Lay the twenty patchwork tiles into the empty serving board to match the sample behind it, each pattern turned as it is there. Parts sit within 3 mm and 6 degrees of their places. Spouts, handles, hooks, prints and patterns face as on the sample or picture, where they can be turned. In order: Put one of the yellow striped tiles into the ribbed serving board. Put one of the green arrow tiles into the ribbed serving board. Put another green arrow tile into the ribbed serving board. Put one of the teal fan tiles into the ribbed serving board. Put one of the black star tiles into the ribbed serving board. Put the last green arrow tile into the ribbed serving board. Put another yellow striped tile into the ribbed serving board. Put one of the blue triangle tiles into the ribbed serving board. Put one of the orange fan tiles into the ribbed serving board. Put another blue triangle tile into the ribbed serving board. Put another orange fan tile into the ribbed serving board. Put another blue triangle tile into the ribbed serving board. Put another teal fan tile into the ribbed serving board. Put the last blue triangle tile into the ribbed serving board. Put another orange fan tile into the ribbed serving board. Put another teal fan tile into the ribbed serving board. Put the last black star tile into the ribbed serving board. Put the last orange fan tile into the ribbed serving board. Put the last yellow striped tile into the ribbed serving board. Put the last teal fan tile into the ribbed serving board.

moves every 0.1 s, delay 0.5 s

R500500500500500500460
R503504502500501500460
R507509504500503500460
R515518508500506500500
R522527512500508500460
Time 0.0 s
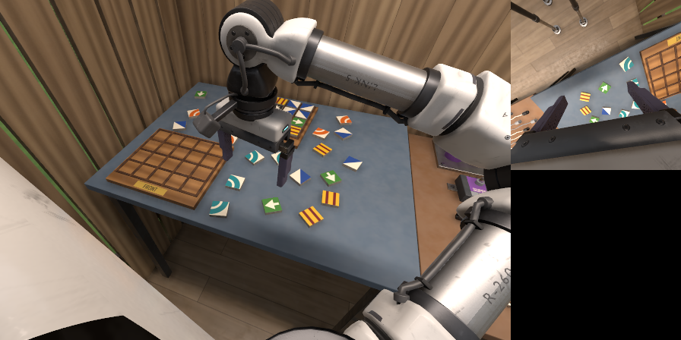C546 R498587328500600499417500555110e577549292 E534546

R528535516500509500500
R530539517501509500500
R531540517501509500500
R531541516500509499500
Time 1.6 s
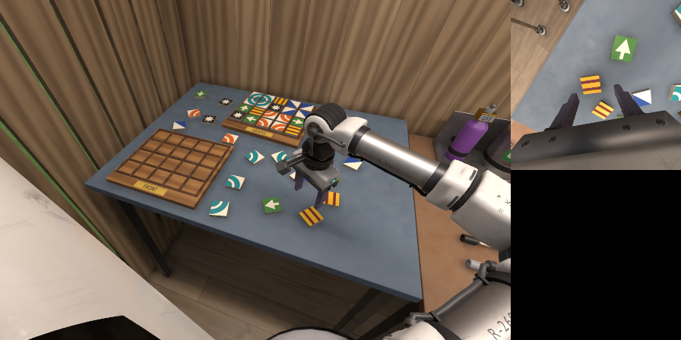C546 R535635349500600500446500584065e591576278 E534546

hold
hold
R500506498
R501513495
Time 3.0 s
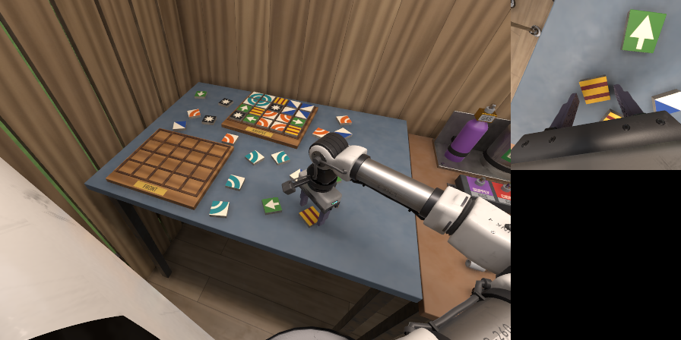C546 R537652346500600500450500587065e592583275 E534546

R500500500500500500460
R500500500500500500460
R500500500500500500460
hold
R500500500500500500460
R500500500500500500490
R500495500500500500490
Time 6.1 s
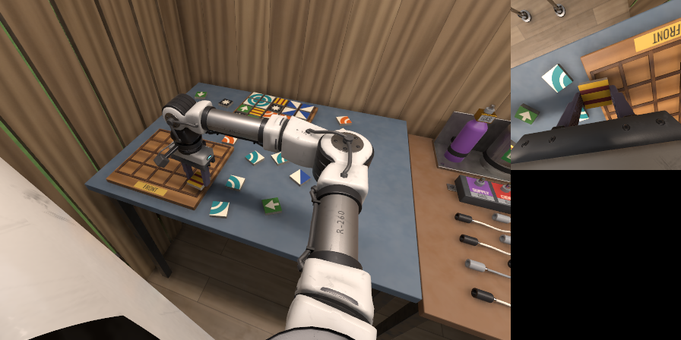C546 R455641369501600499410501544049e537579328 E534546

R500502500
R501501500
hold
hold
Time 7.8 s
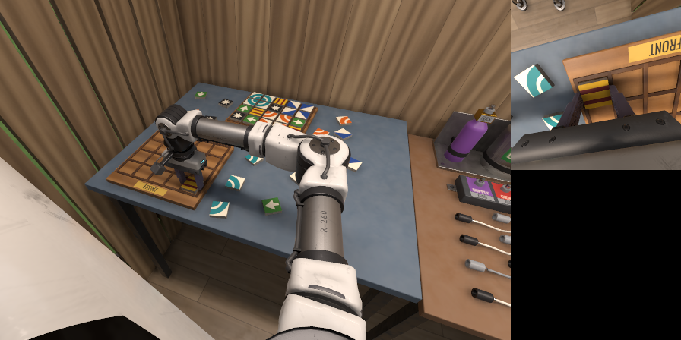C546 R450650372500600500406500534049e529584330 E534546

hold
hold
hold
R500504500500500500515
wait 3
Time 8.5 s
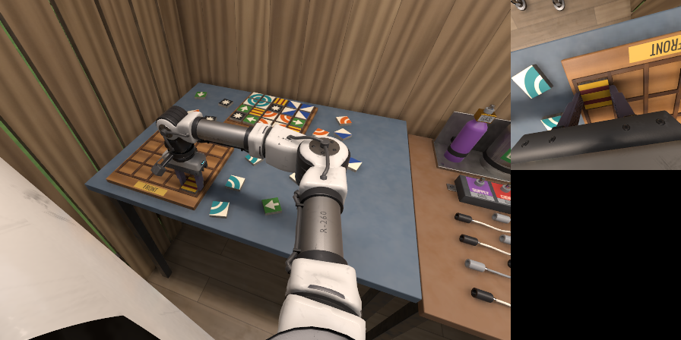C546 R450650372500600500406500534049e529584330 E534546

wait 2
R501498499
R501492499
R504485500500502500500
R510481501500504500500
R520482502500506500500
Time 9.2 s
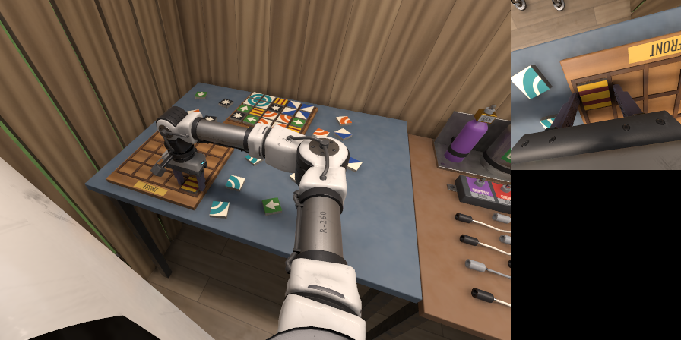C546 R450650372500600500406500534064e529584330 E534546

R532485504500508500500
R543489505500510500500
R550492505500511500500
R554495506500511500500
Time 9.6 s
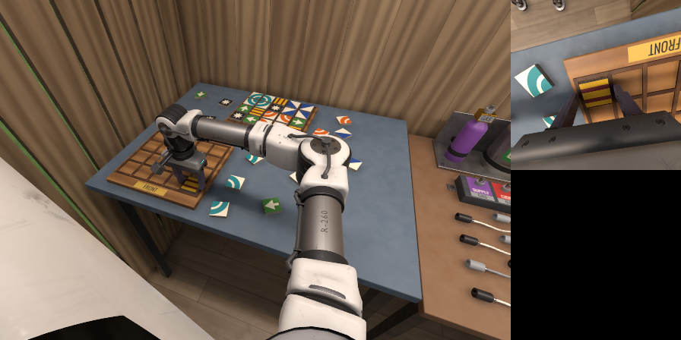C546 R450648372500600500406500535064e530583330 E534546

R556498506500511500500
R557500506500510500500
R557500506500510500500
R556500506500511500500e530503480
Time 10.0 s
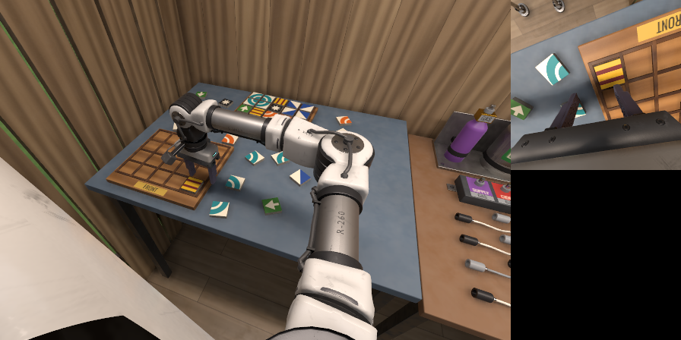C546 R464641373500600500412500547064e543579325 E534546

R556500506499511500500
R556500506499511500500
R556499506500510499500
R556500505500510499500
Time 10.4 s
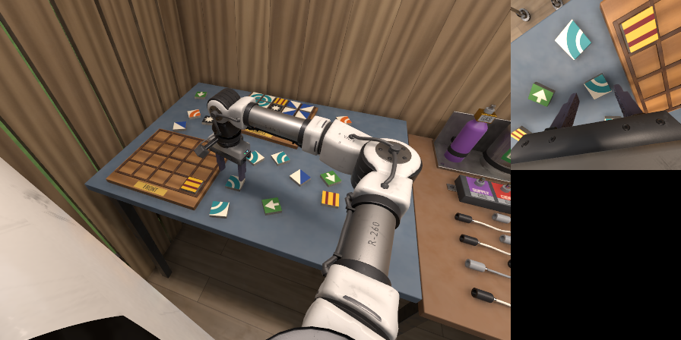C546 R484640376500600500418500558064e555578319 E534546

R557500506500510500500
R557502506500511500500
R556504506500511500500
R554508506500511500500
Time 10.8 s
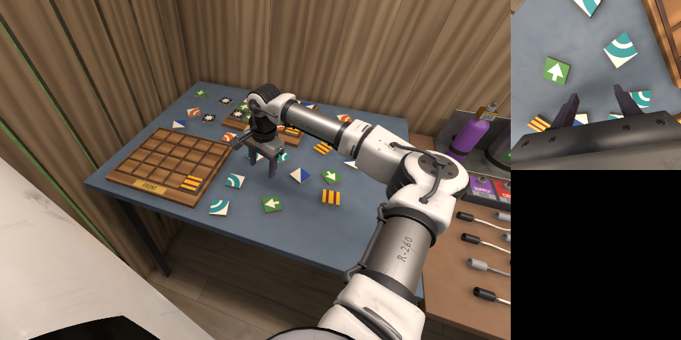C546 R509638378499600500429500571064e569577309 E534546

R553512506500511500500
R548515505500510499500
R541517504500510499500
R530516503500509500500
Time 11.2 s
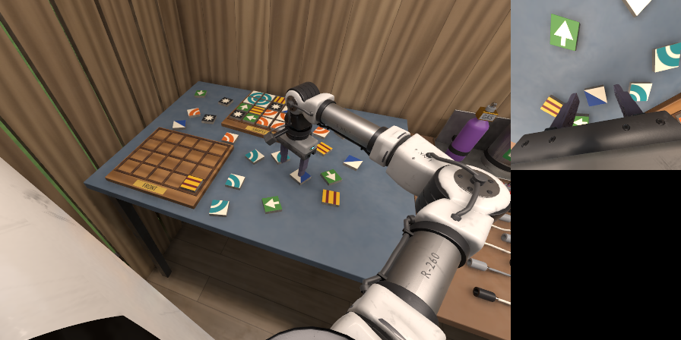C546 R532639381500600500440500580064e577577301 E534546

R520514502501508500500
R510510501501506500500
R504505500
hold
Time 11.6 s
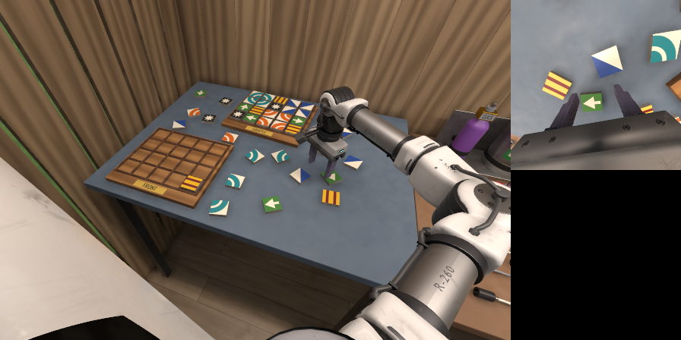C546 R552644383500600500453500588064e580580297 E534546

hold
hold
hold
R499504501
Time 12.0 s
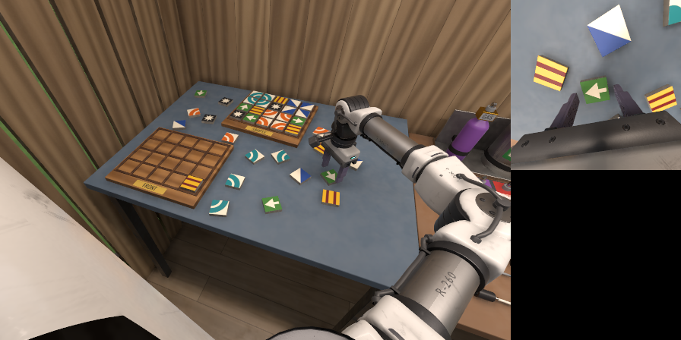C546 R559649384500600500462499593064e581582296 E534546

R499508501
R500510500
R500508500
hold
R500502500
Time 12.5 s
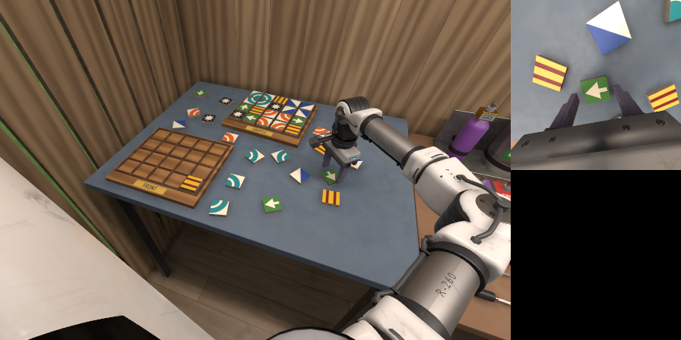C546 R559649384500600501462499593064e581582296 E534546

hold
hold
R500500500500500500460
R500500500500500500460
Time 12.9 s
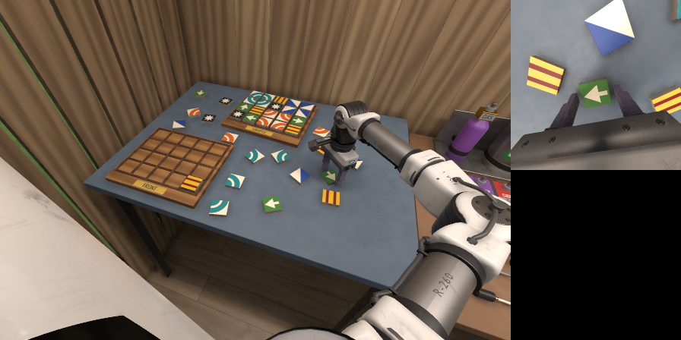C546 R559652384500600500462499593064e581584296 E534546

R500500500500500500460
R500500500500500500460
R500500500500500500460
R500500500500500500490
R500496500500500500490
R500488500500500500490
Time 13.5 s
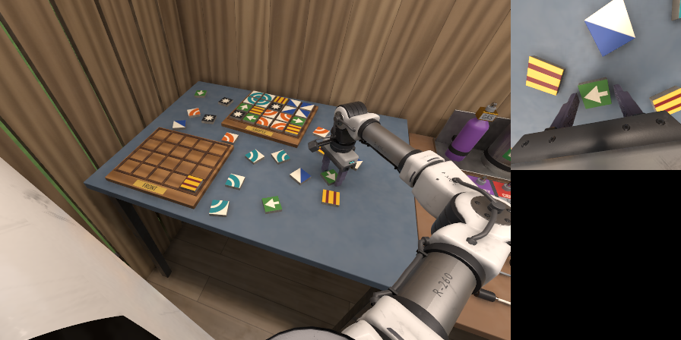C546 R559652384500600500462499593055e581584296 E534546

R496480500500498500500
R489476500500496500500
R477477501500493500500
R465481501499490500500
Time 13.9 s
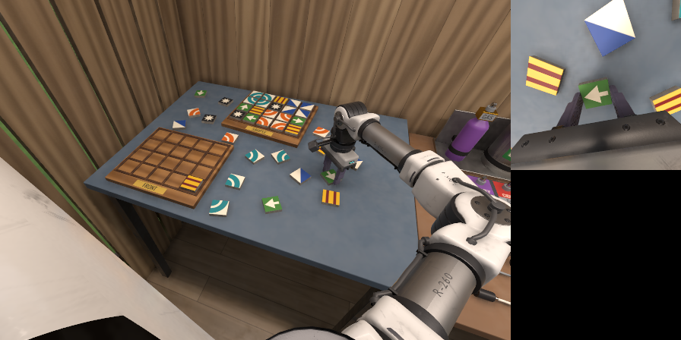C546 R559652384500600500462500593049e581584296 E534546

R454486501499489499500
R446491501500489500500
R441495501500489500500
R439497502500488500500
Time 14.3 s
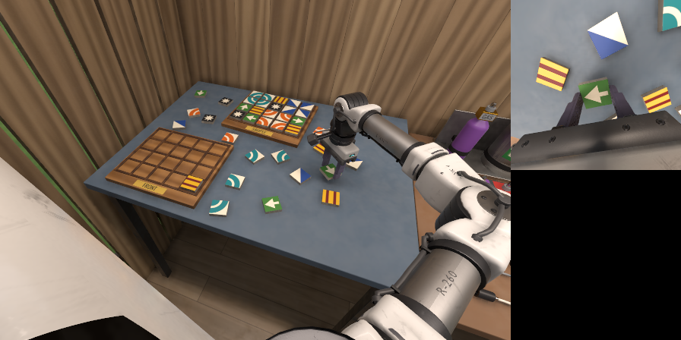C546 R555644384500600501458499591049e580580297 E534546

R438499502500488500500
R439500502500488500500
R439500501500488501500
R439500501500489501500
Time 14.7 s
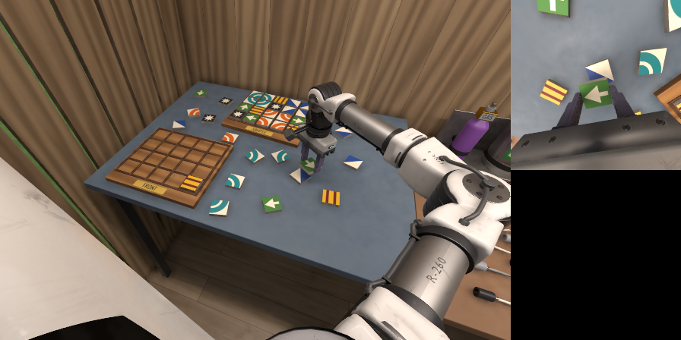C546 R535639384500600500444500583049e575577303 E534546

R439500501500489500500
R439500502500488500500
R439500502500488500500
R439500502500489500500
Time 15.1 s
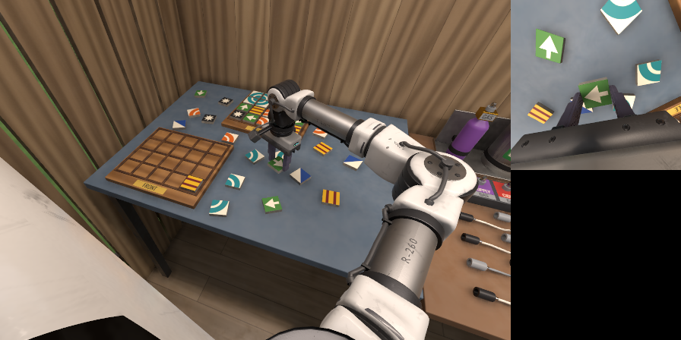C546 R513639385501600500432500574049e567576310 E534546

R441501501500489500500
R444502501500488500500
R452504501500488501500
R461505501501488501500
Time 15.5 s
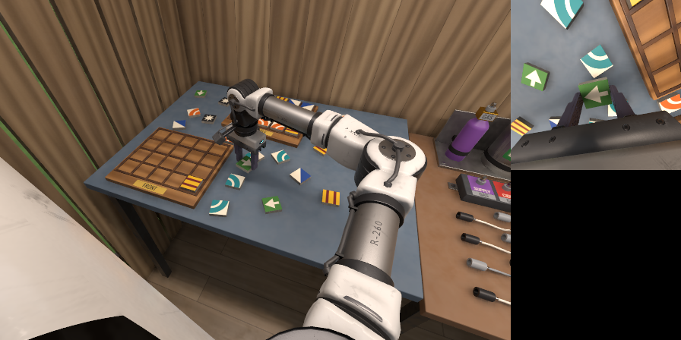C546 R489639385500600500421500562049e554576320 E534546

R473507501501490500500
R483507500500492500500
R491507500500494500500
R497506500
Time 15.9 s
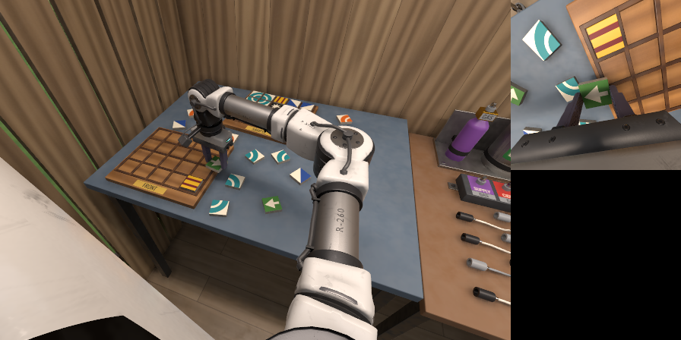C546 R466640386501600499412501548049e537577328 E534546

R500504500
R500502500
hold
hold
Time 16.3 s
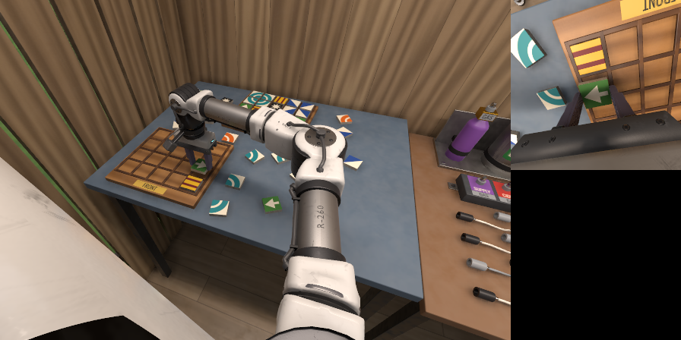C546 R455643386500600500406500535049e526579331 E534546

R501500500
hold
hold
hold
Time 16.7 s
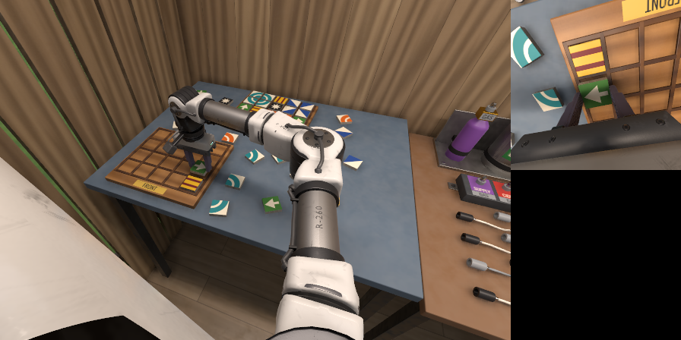C546 R455644386500600500406500535049e526579331 E534546

R500502500
R500504501
R500506501
R500508500
R500508500
R500507500
hold
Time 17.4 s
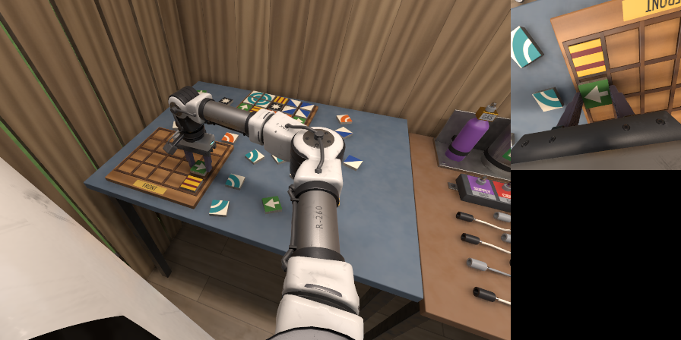C546 R455645386500600500406500535049e526580331 E534546

R500502500
hold
hold
R500502500500500500515
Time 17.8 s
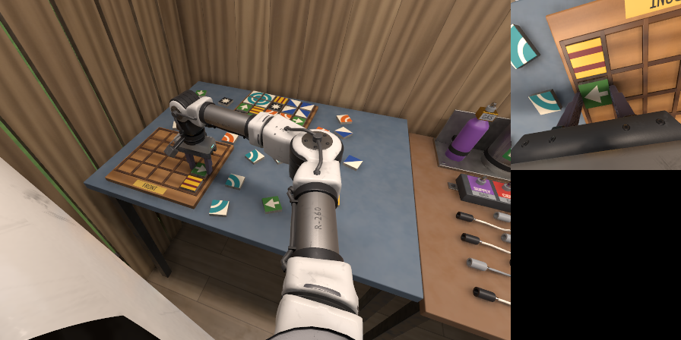C546 R455648386500600500406500535049e526581331 E534546

hold
hold
R500502500
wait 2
R500497500
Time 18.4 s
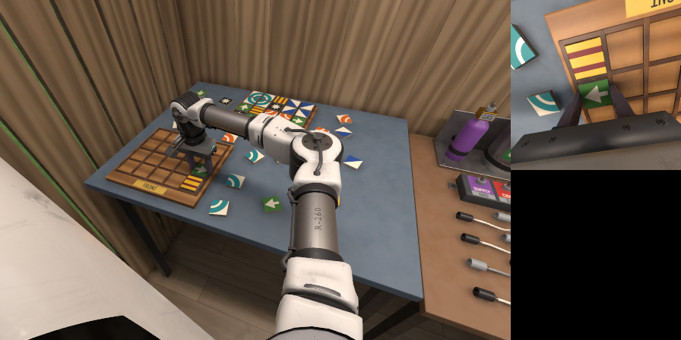C546 R455648386500600500406500535051e526581331 E534546

R500491500
R503485498500503500500
R509482495500507500500e511495498
R518483491500512500500
R526486486500517500500
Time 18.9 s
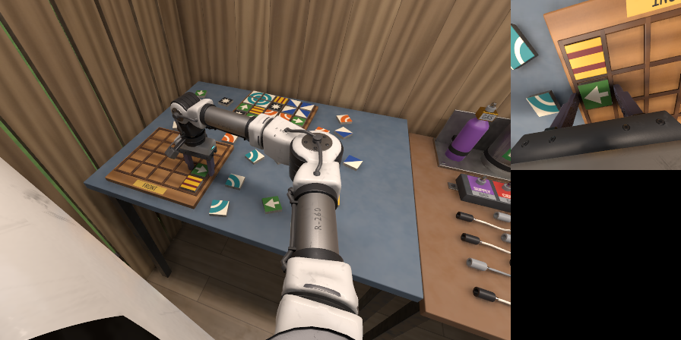C546 R455648386500600500406500535064e526582331 E534546

R536490481500520500500
R543492477500520500500
R547495474499520500500
R548498473499520500500
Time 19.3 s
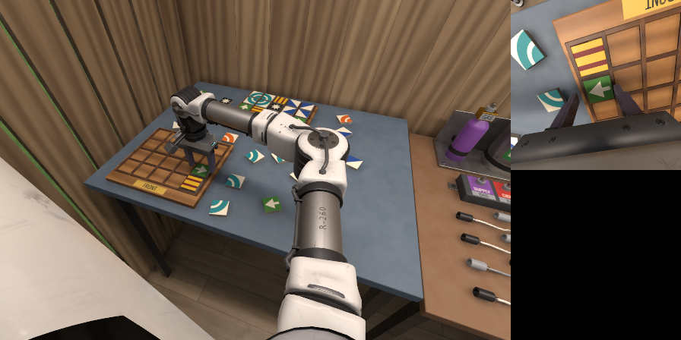C546 R457643385500600500408500540064e528580330 E534546

R548502474499521500500
R548505474500520500500
R548508475500520500500
R546512475499520500500
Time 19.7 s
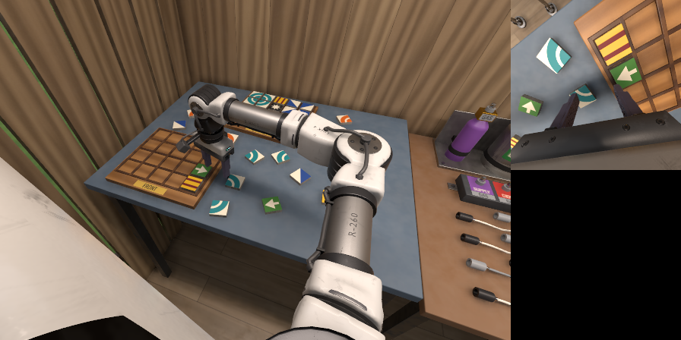C546 R474639376500600500425500566064e548577323 E534546

R541515478499520500500
R535518481500520500500
R526517486500519500500
R517514491499516500500
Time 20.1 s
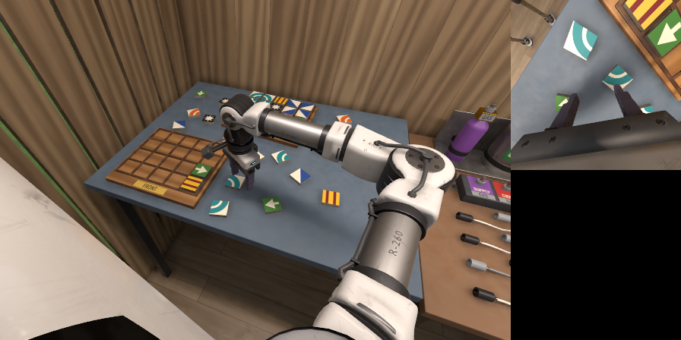C546 R494640365500600501446499584064e566577311 E534546

R509509495499510500500
R504505498
R501502499500501500500
hold
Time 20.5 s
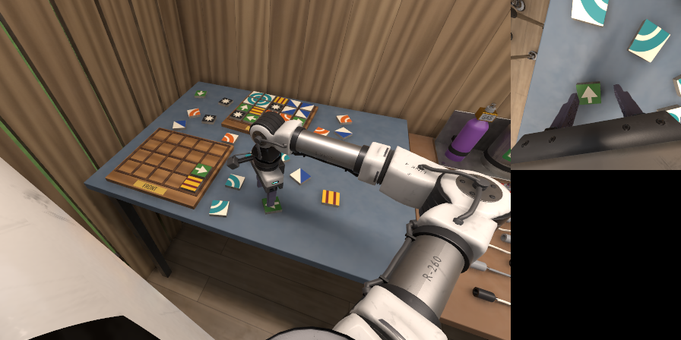C546 R507646358500600500469500595064e576578302 E534546

hold
hold
R499504500
R499508499
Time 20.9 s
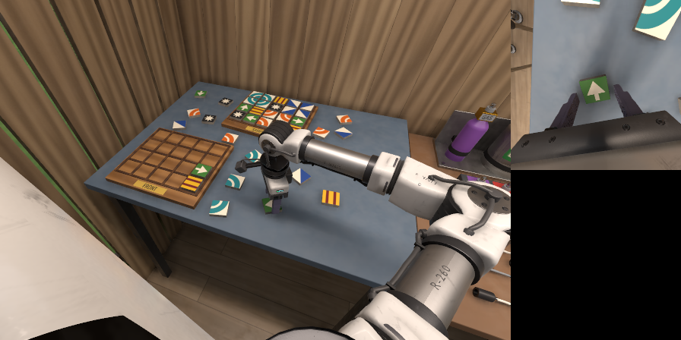C546 R510649356500600500481500598064e579580298 E534546

R499509499
R500507500
hold
R500502500
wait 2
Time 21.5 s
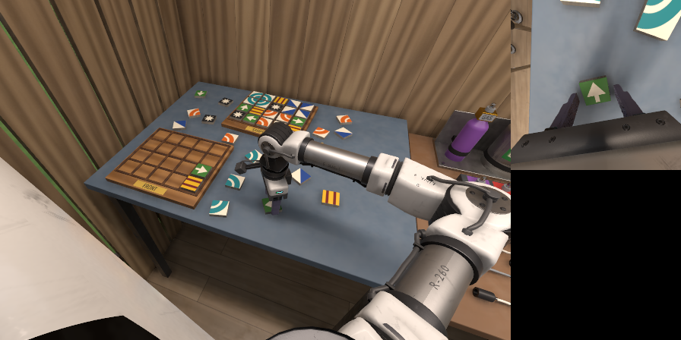C546 R510651356500600500481500598064e579582298 E534546

hold
R500500500500500500460
R500500500500500500460
R500500500500500500460
hold
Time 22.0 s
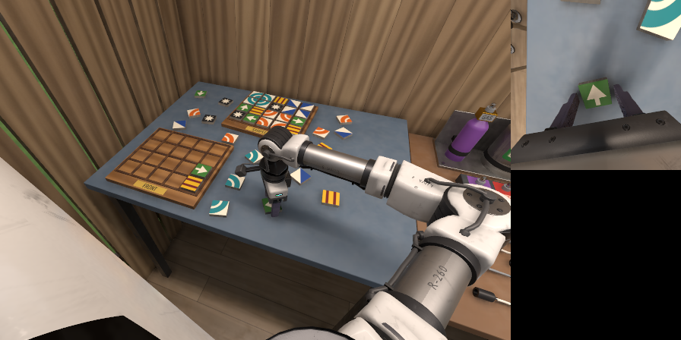C546 R510653356500600500481500598064e579582298 E534546

R500500500500500500460
R500500500500500500490
R500496500500500500490
R500488500500500500490
R496481501500501500500
R490477503500502500500
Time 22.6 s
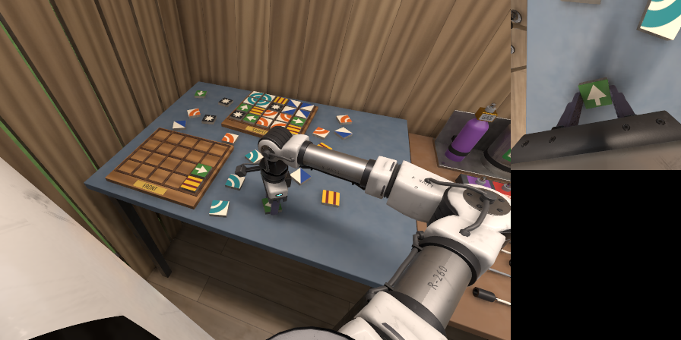C546 R510653356500600500481500598049e579582298 E534546

R480478506500504500500
R470481510500506500500e481493521
R460486512500507500500e473497528
R453490515500507500500e466497532
R448493516501507500500e461497533
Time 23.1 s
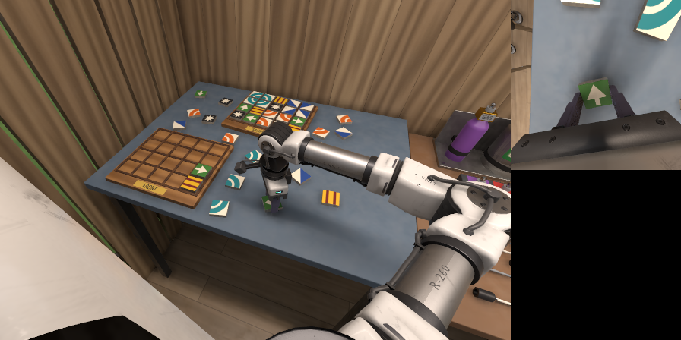C546 R510649356500600500481500598049e579580298 E534546

R446497516501507500500e458500532
R446499517501507500500
R446500517500507501500
R446500517500507501500
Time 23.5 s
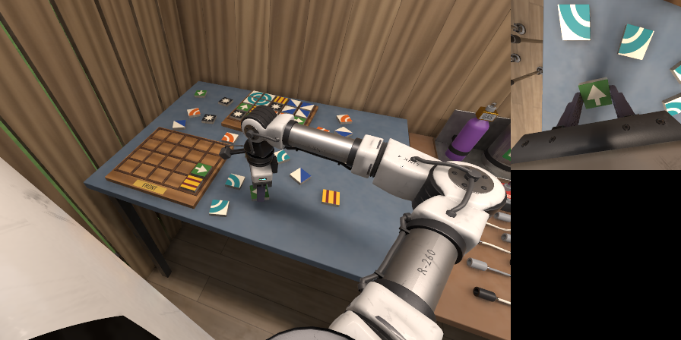C546 R496640360500600499489501599049e568576310 E534546

R446500516501507500500
R447499516501507500500
R447499516501507500500
R447499517500507501500
